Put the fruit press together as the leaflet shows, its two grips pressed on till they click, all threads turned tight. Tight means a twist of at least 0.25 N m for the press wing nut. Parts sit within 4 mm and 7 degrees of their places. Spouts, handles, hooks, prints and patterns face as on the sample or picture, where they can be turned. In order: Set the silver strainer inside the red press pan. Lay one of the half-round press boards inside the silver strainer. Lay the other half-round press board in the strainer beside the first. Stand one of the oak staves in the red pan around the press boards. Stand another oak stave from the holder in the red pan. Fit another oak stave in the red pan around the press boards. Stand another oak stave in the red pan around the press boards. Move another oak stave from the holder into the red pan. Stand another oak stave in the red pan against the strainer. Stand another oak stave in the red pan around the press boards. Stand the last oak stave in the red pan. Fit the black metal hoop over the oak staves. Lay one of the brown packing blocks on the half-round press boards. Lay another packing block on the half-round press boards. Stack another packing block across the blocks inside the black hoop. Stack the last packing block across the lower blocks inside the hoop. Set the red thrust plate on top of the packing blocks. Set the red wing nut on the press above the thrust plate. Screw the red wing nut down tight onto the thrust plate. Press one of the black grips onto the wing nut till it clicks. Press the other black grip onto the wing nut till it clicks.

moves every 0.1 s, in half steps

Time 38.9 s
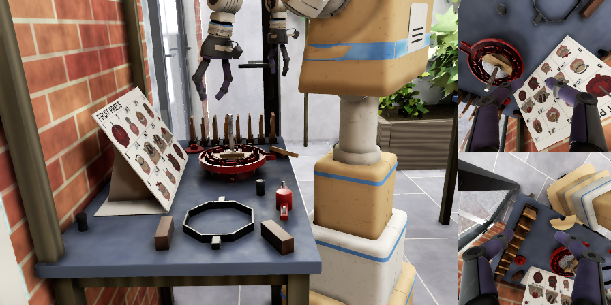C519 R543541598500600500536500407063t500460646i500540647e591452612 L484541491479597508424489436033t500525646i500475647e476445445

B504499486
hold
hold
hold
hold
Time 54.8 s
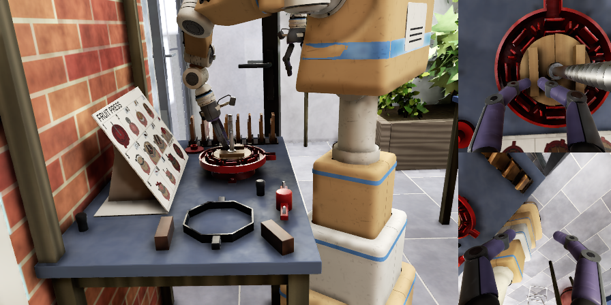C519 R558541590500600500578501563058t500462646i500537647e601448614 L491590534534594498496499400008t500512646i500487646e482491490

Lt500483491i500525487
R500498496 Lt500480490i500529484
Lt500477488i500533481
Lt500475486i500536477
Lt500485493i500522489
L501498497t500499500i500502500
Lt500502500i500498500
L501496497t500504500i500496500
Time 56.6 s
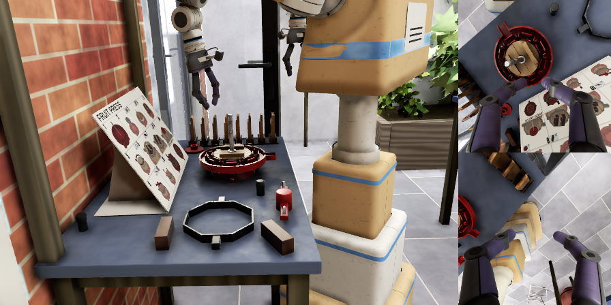C519 R558541590500600499578501563058t500462646i500537647e601448614 L482549513518598500443510419022t500519646i500481646e472457466

L496428397507546512500
L507446399505538509500
L515468413502528506500e498484422
L515492439500518504500e496502450
L513508465499510503500
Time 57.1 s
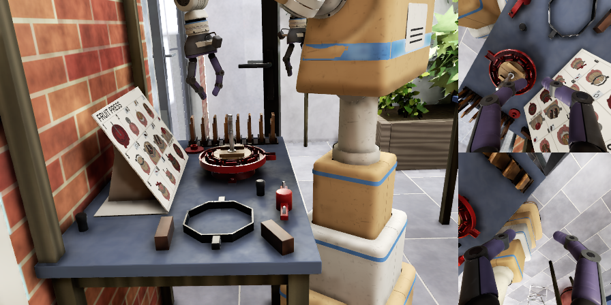C519 R558541589500600500578500563058t500462646i500537647e601449614 L483540493511599500423508437022t500519646i500481646e472448443

hold
hold
hold
L503498497
B500500502
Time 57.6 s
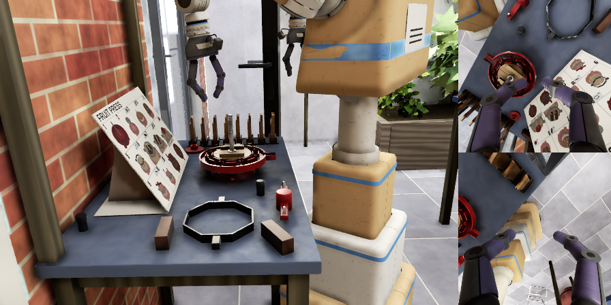C519 R558541589500600500578500563058t500462646i500537647e601449614 L484541492511599499422508437022t500519646i500481646e472449442

B497501511
B494502525
R503496497 B490502539
B487502552
B485503563
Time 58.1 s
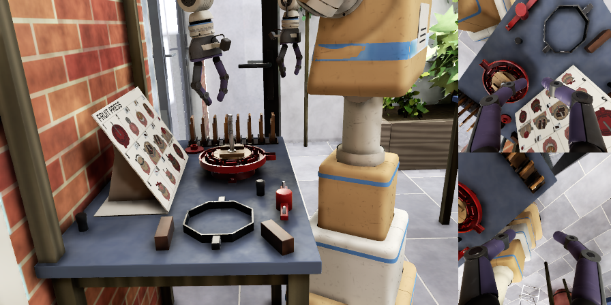C519 R550541583500600500570500572058t500462646i500537647e592448613 L488541477511599501431508428022t500519646i500481646e480449429

B483504571
B481504578
B481504579
B480504581
B481504577
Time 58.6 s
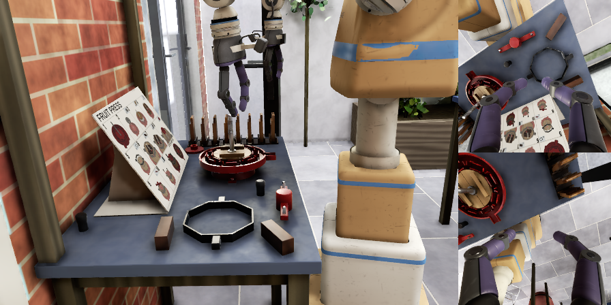C519 R533541563500600500547500588058t500462646i500537647e566449604 L503541444510599504453508412022t500519646i500481646e508449397

B483504569
B485503562
B487503552
B491502539
B495501524
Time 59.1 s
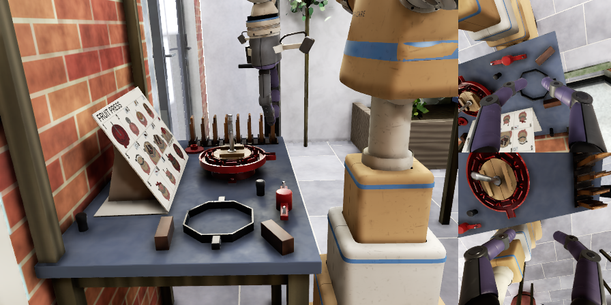C519 R526541548500600500530500595058t500462646i500537647e549449593 L518541425509599506470508405022t500519646i500481646e534449378

hold
hold
hold
hold
hold
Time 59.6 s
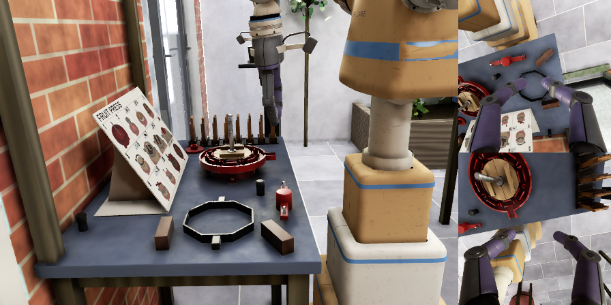C519 R526541547500600500529500596058t500462646i500537647e548449592 L518541425509599505471508405022t500519646i500481646e537449377

hold
hold
R503496503500502500500t500501500i500499500
R507488519500508500500t500512500i500488500
R513480540500520500500
R518490572500536500500t500513500i500488500
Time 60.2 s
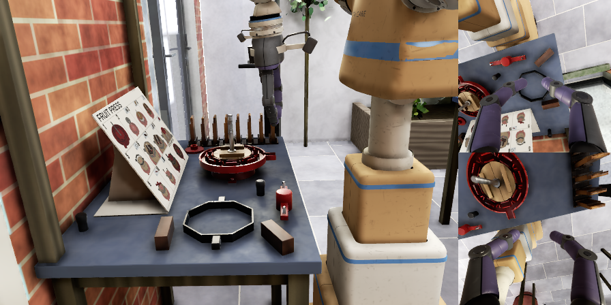C519 R526539551500600499535501594041t500471647i500529647e551448595 L518541425509599506471508405022t500519646i500481646e537449377

R525508600500550500500t500502500i500495500
R527526612500564500500t500510497i500487496
R529536611502576499500t500505500i500495500e565548570
R527544605502582499500t500504500i500497501e560552559
R523550596502580499500t500507498i500490497e554556548
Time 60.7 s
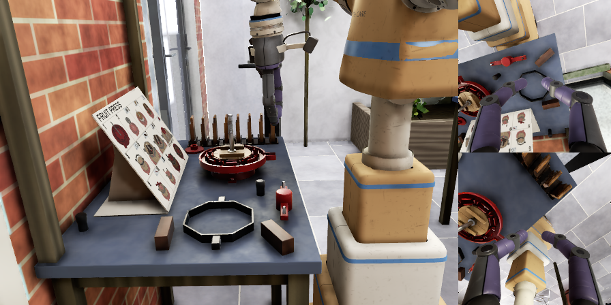C519 R532546577500600499580501560021t500481646i500519646e568459614 L519541425509599506471508405022t500519646i500481646e537449377

R525564595502580499500t500520491i500471486e555564544
R522572588502574499500t500499501i500501501e546558532
R519578574503564501500i500511505e537558525
R514576555503550501500e518554513
R509560529503532501500t500496501e507542508
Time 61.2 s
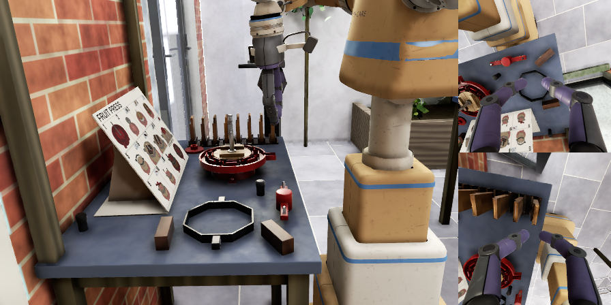C519 R537565598500600499600500504017t500483646i500516646e579475622 L519541425509599505471508405022t500519646i500481646e537449377

R505542513503518501500e496528501
R501522504503508501500e496516501
hold
R501498497
hold
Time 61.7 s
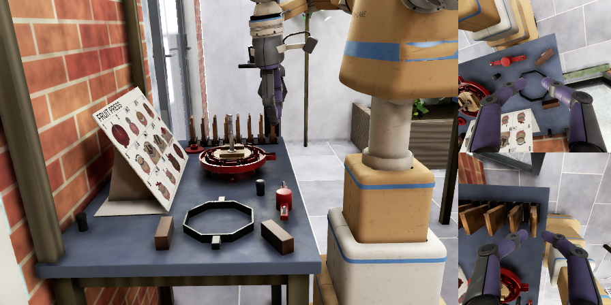C519 R537571600500600500600500495020t500481646i500518647e579479623 L518541425509599505471508405022t500519646i500481646e537449377

R503498497
R502512495
R500528496
R500536496e484518497
R500538496e487522500
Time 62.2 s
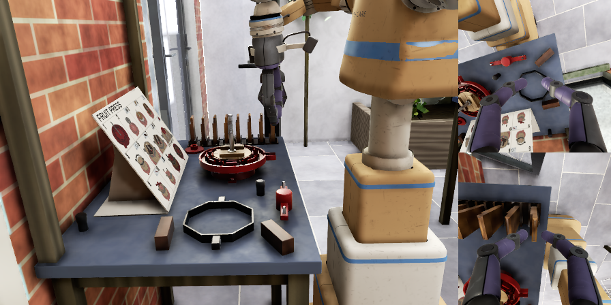C519 R537577599500600500600500495020t500481646i500518647e577481622 L518541425509599505471508405022t500519646i500481646e537449377

R501532497e489518498
R501522497t500505500i500495500e490514497
R501510497
R503504497t500505500i500495500
Rt500505500i500495500
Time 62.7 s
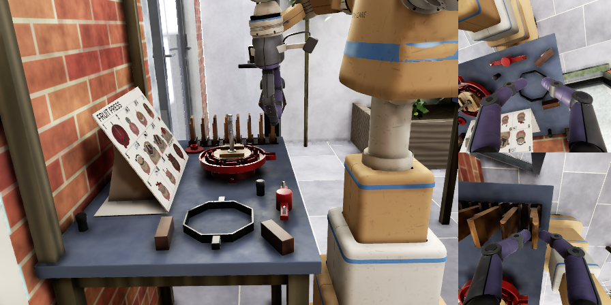C519 R537582599500600500600500495010t500487646i500513647e576484622 L518541425509599505471508405022t500519646i500481646e537449377

Rt500505500i500495500
Rt500505500i500495500
Rt500503499i500495498
R502494499t500508495i500486493
R502482499t500513493i500478489
R501466497t500515492i500478488
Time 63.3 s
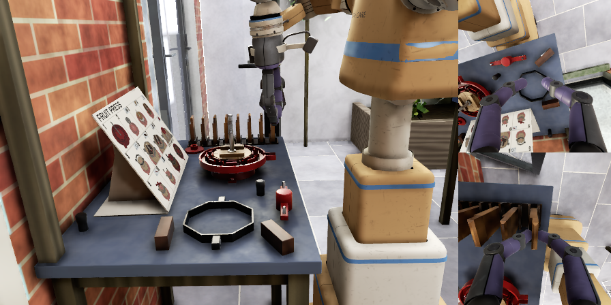C519 R537581599500600500600500495004t500490646i500510646e577484622 L518541425509599505471508405022t500519646i500481646e537449377

R501448497
R502432493500498500500i500479489
R505424468500488500500
R507424440500478500500
R503438411500468500500e450456480
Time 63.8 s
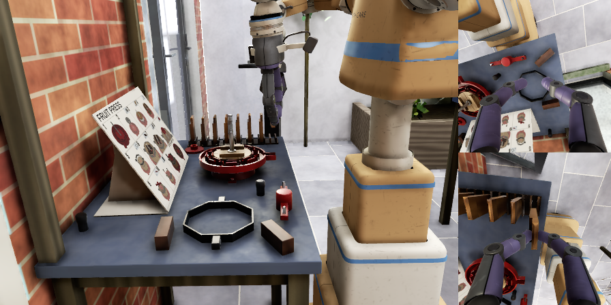C519 R537565593499600500600501503003t500490645i500510646e578479622 L519541425509599505471508405022t500519646i500481646e537449377

R498454392499462498500e420446464
R491466379501454497500
R485476375499450498500e390450428
R478484378499446498500e392454417
R472488378498440501500e398464404
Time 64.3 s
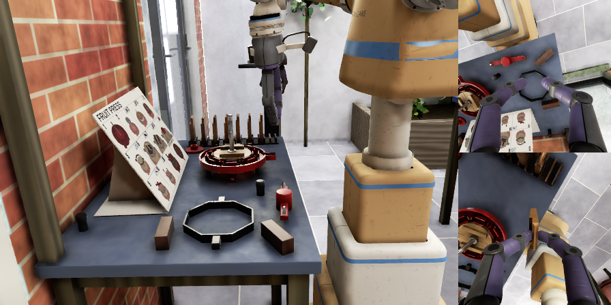C519 R534557565500600501591500542003t500490645i500510646e554466608 L518541425509599505471508405022t500519646i500481646e536448377

R464492381498436501500e409478400
R456494382497434499500e420486393
R450498389497436499500e434496397
R442502389498436501500e442498391
R437504395498440501500e452504394
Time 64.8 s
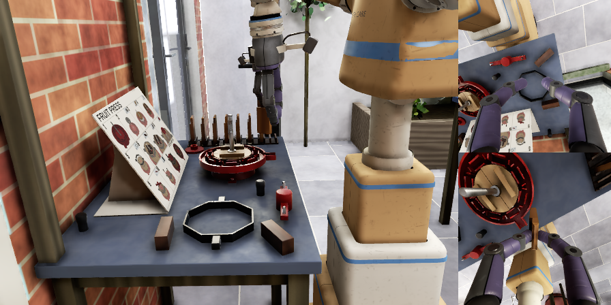C519 R522557536501600501554499584003t500490645i500510646e535462581 L518541425509599505471508405022t500519646i500481646e537449377

R431508402498446501500
R423512407499452503500
R420516417499458503500
R422518429499464503500
R432522444499472503500
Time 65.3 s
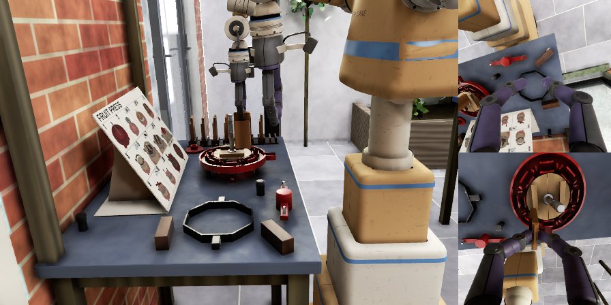C519 R503561513501600501516499599003t500490645i500510646e527466554 L518541425509599506471508405022t500519646i500481646e537448377

R450522463499480503500
R468520482499488503500
R484512497499494503500
hold
R501498504
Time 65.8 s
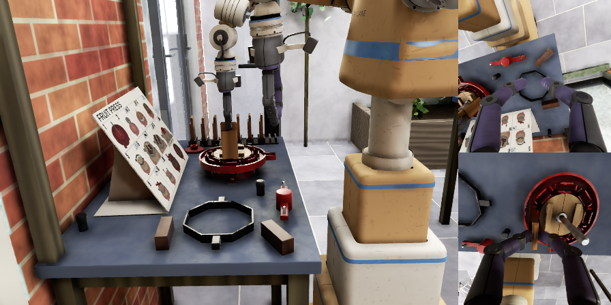C519 R495565507500600500505500600003t500490645i500510646e527470545 L518541425509599506471508405022t500519646i500481646e537448377

hold
hold
hold
R504498505
R503498507
hold
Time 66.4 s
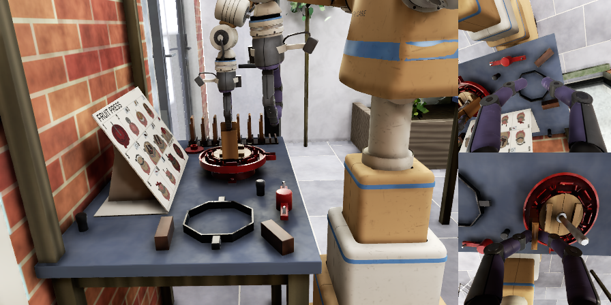C519 R495566507500600500505500600003t500490645i500510646e527470545 L518541425509599506471508405022t500519646i500481646e537448377

hold
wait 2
R504500500
R506504500503500501500
R507508502
R507508502
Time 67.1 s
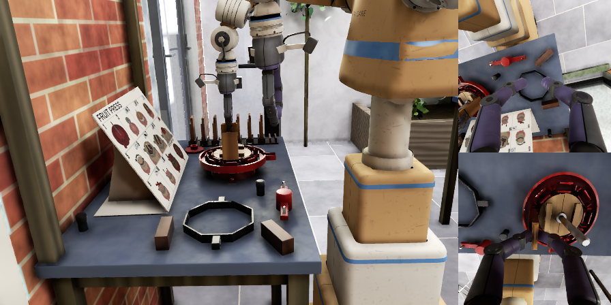C519 R495567507500600501505499600003t500490645i500510646e527471544 L518541425509599506471508405022t500519646i500481646e537448377

R505506502
R504506500
R503508501
R503508501
R503508503
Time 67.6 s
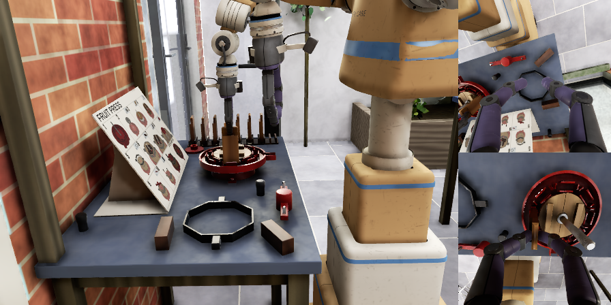C519 R496569507500600502505499600003t500490645i500510646e526473544 L518541425509599506471508405022t500519646i500481646e537448377

R503508503
R503506503
R503506501
R503508501
R503508501
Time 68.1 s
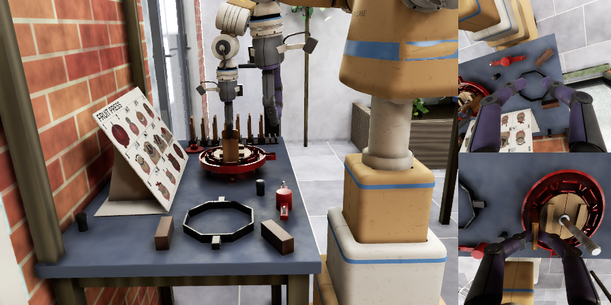C519 R496572507500600501505499600003t500490645i500510646e526474544 L518541425509599506471508405022t500519646i500481646e537448377

hold
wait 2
Rt500507497i500489495
R503496503t500501500i500499500
R503494503t500498500i500502500
R503490503t500496500i500504500
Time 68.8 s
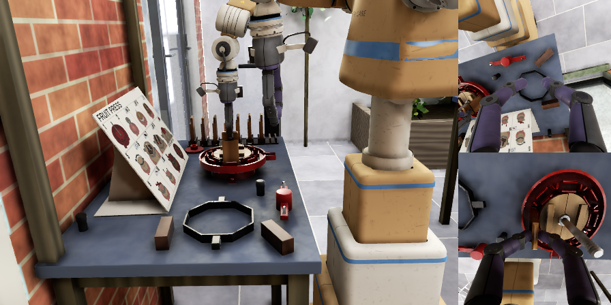C519 R496572507500600501505499600007t500488646i500512647e526475544 L518541425509599506471508405022t500519646i500481646e537448377

R505472502500502500500t500496499i500504499
R507450508500506500500t500501500i500499500
R526438535500516500500t500496500i500504500
R544436567500528500500
R557452594500538500500i500504500
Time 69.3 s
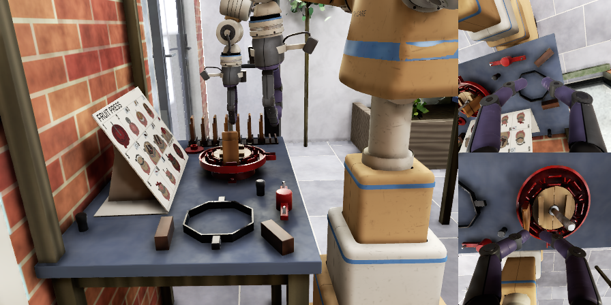C519 R500561513499600502516499599016t500483646i500516646e527466554 L518541424509599506471508405022t500519646i500481646e537448377

R558470609500546500500
R559484617499554498500
R557492618499560498500t500499500
R554498621497566499500
R548504623500570500500
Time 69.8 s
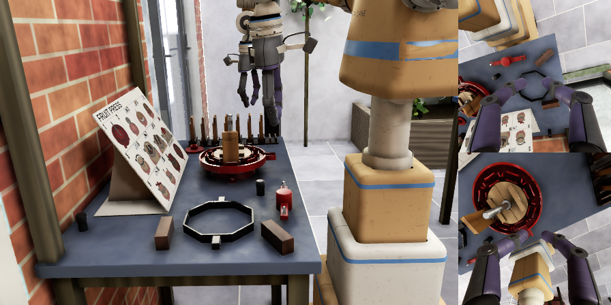C519 R513557542499600500560500580020t500481646i500518646e536465585 L518541425509599506471508405022t500519646i500481646e537448377

R543508621499572498500
R540510619499570498500
R537514621500566500500
R533516622502562499500
R528520622502558499500e580524564
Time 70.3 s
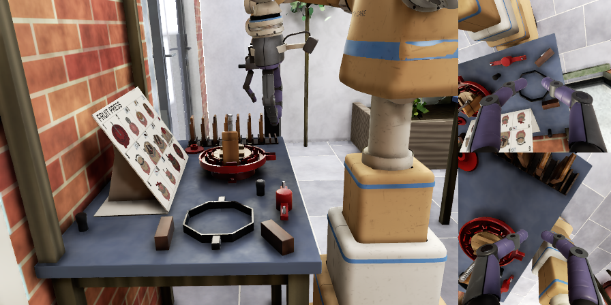C519 R523560573500600500595501532020t500481646i500518646e555471610 L518541425509599506471508405022t500519646i500481646e537448377

R523526619500550500500e574522549
R518530606500540500500
R512532589502530499500
R508530561502522499500
R503526535503514501500
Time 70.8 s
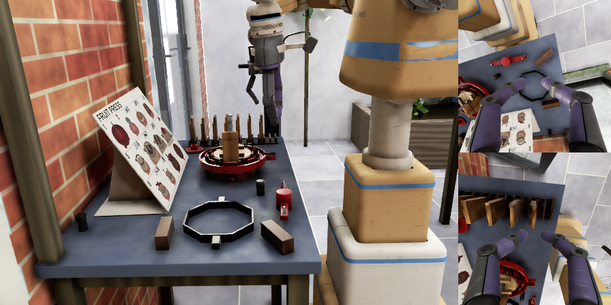C519 R526569598500600499600500498020t500481646i500518646e570477619 L518541425509599505471508405022t500519646i500481646e537449377

R502514512
R503504501
R502498499500500500500
hold
R501496497
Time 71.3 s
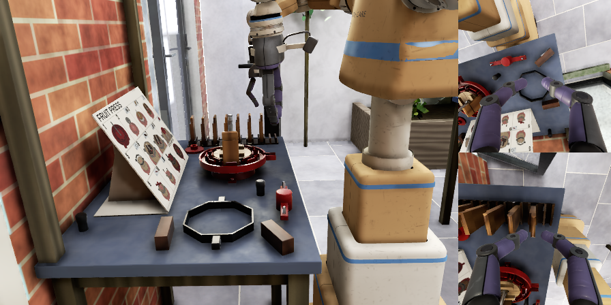C519 R526571600500600500600500495020t500481646i500518646e571478620 L518541425509599505471508405022t500519646i500481646e537449377

hold
hold
R502496495
R502496493
R502496493
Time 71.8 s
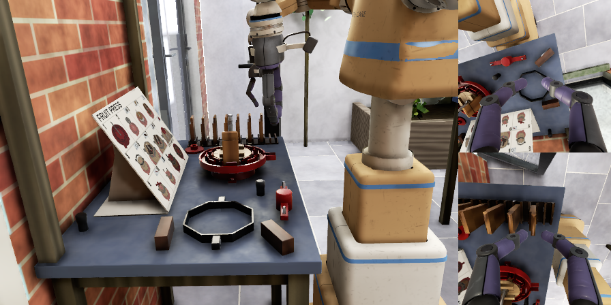C519 R526571600500600500600500495020t500481646i500518646e570478619 L518541425509599505471508405022t500519646i500481646e537449377

hold
hold
hold
R502512499
R500528500500502500500
R498538501
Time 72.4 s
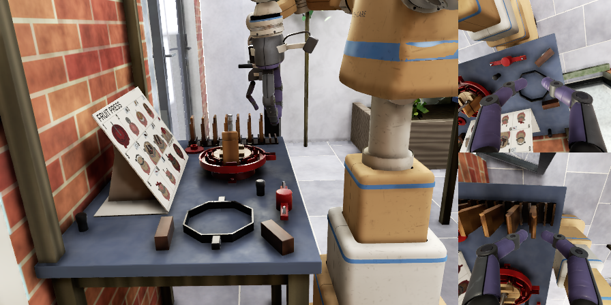C519 R526575600500600500600500495020t500481646i500518646e569479619 L518541425509599505471508405022t500519646i500481646e537449377

R499538498
R501532497e489522498
R501524497t500504500i500495500
R502512499
R501504497501500502500t500504500
